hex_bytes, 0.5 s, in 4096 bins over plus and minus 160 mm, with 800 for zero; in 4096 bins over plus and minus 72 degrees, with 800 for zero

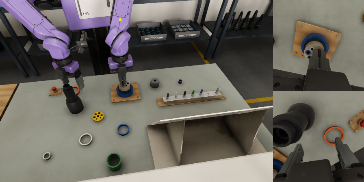R -294 510 534, 0 100 0, -93 0 37, 74. L -73 507 548, 0 100 0, -97 0 -23, 4. Base. Camera 601, -1 72 69, 100 2 0

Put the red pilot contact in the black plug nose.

8008008008008008003668008008127FC8007FFBD8800800800
